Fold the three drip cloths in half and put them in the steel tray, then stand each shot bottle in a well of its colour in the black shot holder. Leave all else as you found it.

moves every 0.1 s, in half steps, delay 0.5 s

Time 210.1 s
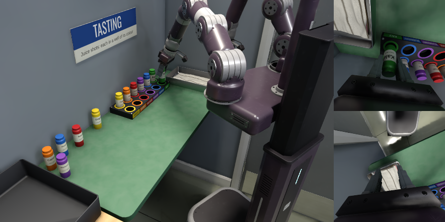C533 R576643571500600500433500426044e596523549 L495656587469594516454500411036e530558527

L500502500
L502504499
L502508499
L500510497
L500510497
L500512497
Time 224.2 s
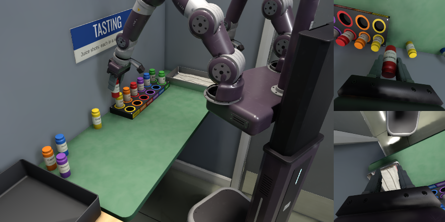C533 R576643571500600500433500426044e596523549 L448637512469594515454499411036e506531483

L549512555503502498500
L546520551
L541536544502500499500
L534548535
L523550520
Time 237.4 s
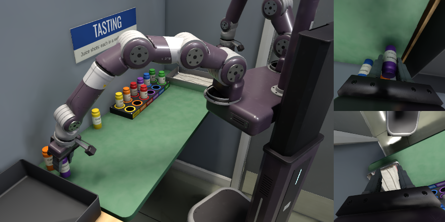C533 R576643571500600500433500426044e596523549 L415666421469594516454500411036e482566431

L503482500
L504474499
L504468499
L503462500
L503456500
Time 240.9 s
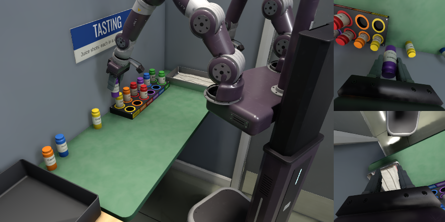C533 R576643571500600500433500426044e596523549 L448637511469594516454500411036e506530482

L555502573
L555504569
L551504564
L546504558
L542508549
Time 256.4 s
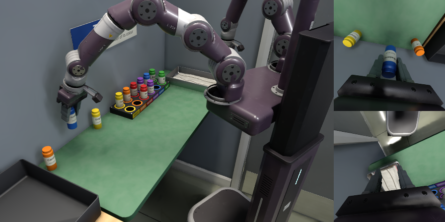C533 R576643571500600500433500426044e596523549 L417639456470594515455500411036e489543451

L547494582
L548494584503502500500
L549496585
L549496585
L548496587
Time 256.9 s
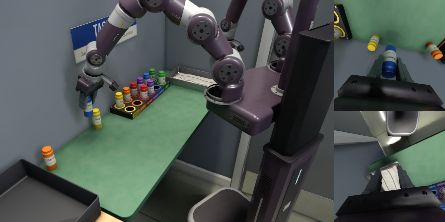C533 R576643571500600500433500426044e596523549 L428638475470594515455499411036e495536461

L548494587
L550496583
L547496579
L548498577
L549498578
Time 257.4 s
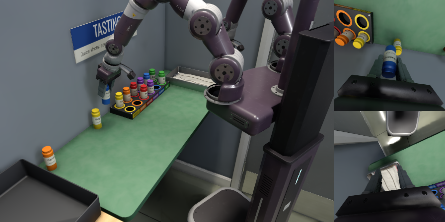C533 R576643571500600500433500426044e596523549 L441637498469594515454500411036e502532473

Re498502501 L550498580502502499500e519500546
L551500581
L553502580
L553500580
L555500579
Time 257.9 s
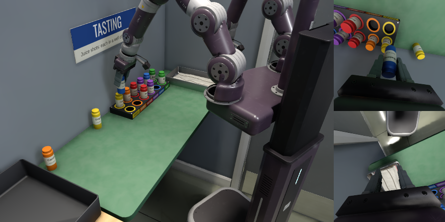C533 R576643571500600500433500426044e596523549 L453637520469594515455499411036e509530486

L553502577502500499500
L551502574
L549502568
L547502565
L543504558
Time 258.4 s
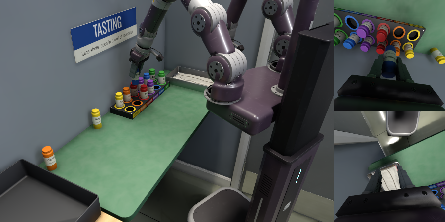C533 R576643571500600500433500426044e596523549 L467637543469594515454499411036e515532498

L540506553
L535516544
L531526534
L524540525
L516550515
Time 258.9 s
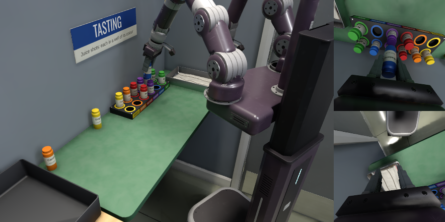C533 R576643571500600500433500426044e596523549 L480638563469594515455499411036e523537509

L509548506
L503540498
L500528497
L500522497
L500514497
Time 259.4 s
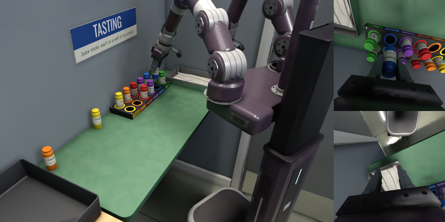C533 R576643571500600500433500426044e596523549 L488646573469594515455499411036e526544517

L500508497
hold
hold
hold
hold
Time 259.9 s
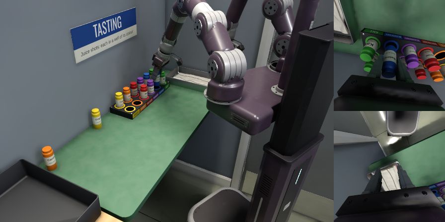C533 R576643571500600500433500426044e596523549 L488656574469594515455500411036e526551521

hold
L500500497
L499500496
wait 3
L502498499
L502500499
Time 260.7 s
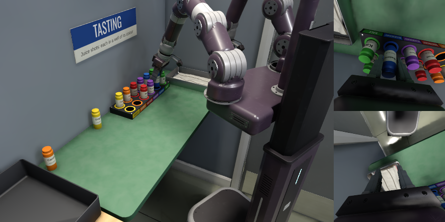C533 R576643571500600500433500426044e596523549 L488657574469594515455500411036e525552522

L502506499
L502508499
L502508499
L502510499
L502510499
L500510497
L500512497
L500512497
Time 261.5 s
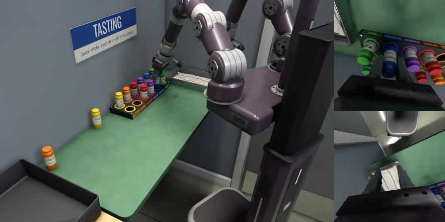C533 R576643571500600500433500426044e596523549 L488658574469594515455500411036e525553522

L502510499
L502508499
L502506499
hold
hold
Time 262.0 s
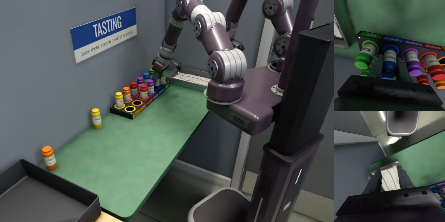C533 R576643571500600500433500426044e596523549 L488662574469594515455500411036e525555523

L500498497
hold
hold
L502498499500500500510
L502498499500500500508
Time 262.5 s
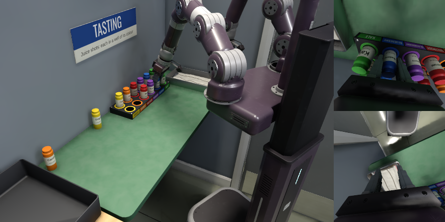C533 R576643571500600500433500426044e596523549 L488664574469594516455500411036e524557524

hold
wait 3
L500496497
L502490496
L502482496
L503474498
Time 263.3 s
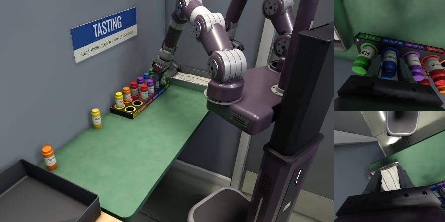C533 R576643571500600500433500426044e596523549 L488664574469594515455500411044e524557524

L503464498
L504458495
L501446492
L500440487
L493448478
L485462466
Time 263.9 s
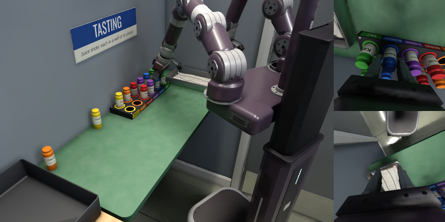C533 R576643571500600500433500426044e596523549 L488660574469594516454500411044e525554523

L476476458
L467484450
L455488441
L451490435
L445490427500500500500
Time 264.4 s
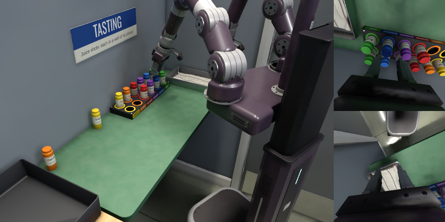C533 R576643571500600500433500426044e596523549 L488647570469594516454500411044e526544517

L441492422
L437492420
L435492417
L436494415
L438496414
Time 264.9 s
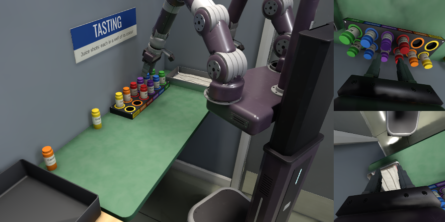C533 R576643571500600500433500426044e596523549 L476643554470594516454500411044e521538508

L442496413
L447496413
L452496416500498503500
L455498416
L459500416497500502500
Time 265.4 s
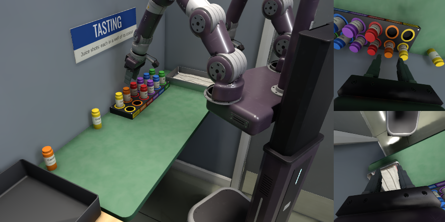C533 R576643571500600500433500426044e596523549 L459642532470594516454501411044e511534495

L459500416
L461500414
L462502416
L461502414
L463502415
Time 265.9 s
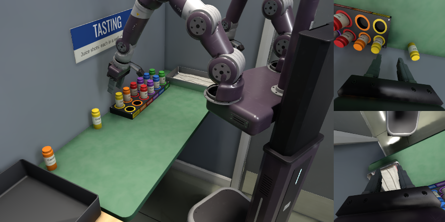C533 R576643571500600500433500426044e596523549 L445641509470594517454501411044e503533482

L462502416497498500500
L463504418
L462504416
L463504418
L464506419
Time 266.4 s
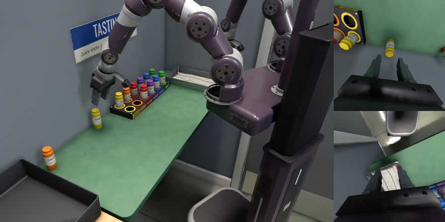C533 R576643571500600500433500426044e596523549 L434642486470594517454501411044e497535470

L463506420
L463506420
L465508424
L467508427
L468508431
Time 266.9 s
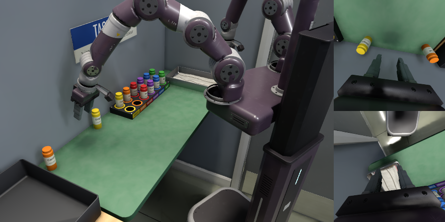C533 R576643571500600500433500426044e596523549 L423644463470594516454500411044e491540457

L471506442
L475506451
L480504457
L485506464
L487508472
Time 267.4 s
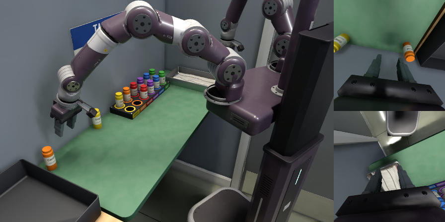C533 R576643571500600500433500426044e596523549 L412646441470594516454500411044e485550445

L492508479
L495506486
L497502492
L500500497
hold
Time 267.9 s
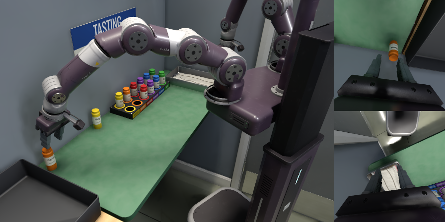C533 R576643571500600500433500426044e596523549 L406649429470594515454500411044e482559438

hold
hold
hold
L504496499
L506496501
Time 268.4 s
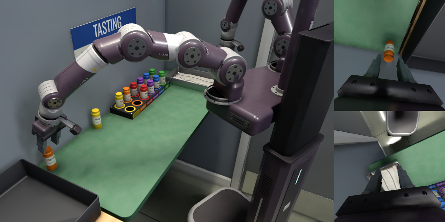C533 R576643571500600500433500426044e596523549 L405651426470594515454500411044e481563436

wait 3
L501502502
L501506502
L500512503
L497518502
L495522504
L495524504
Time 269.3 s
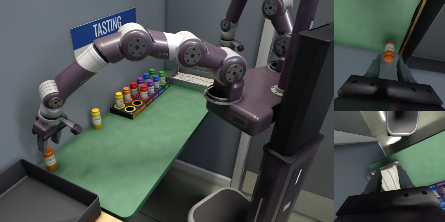C533 R576643571500600500433500426044e596523549 L405650427470594515454500411044e481563436

L494522505501500502500
L495522504
L495522504
L495524504500500500500
L494522505
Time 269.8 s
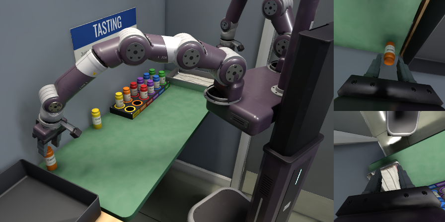C533 R576643571500600500433500426044e596523549 L404655427470594515454500411044e479567436

L495518504
L497514502
L498508501
hold
hold
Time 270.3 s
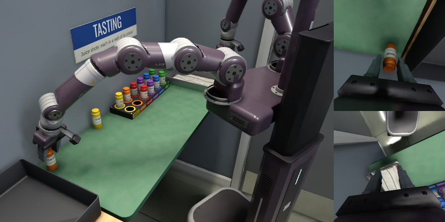C533 R576643571500600500433500426044e596523549 L401662429470594516454500411044e477574436

hold
L503498500500500500495
hold
L503496500500500500495
hold
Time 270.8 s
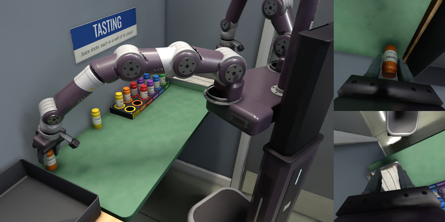C533 R576643571500600500433500426044e596523549 L400666429470594516454500411044e476579437

L503496500500500500495
hold
hold
hold
hold
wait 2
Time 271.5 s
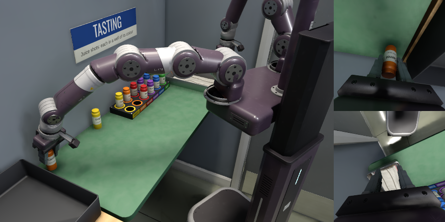C533 R576643571500600500433500426044e596523549 L400666429470594516454500411035e476579437

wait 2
L502494499
L502492499
L504490499
L504490499
L503488500
L503488500
L503486500
L504482499
L504474499
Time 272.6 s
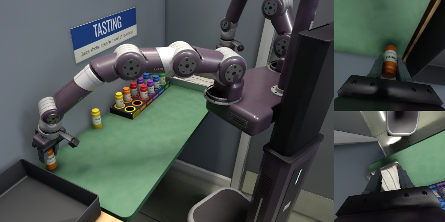C533 R576643571500600500433500426044e596523549 L400665429470594516454500411035e476578437

L504466499
L504460499
L507454500
L510446500
L519434508
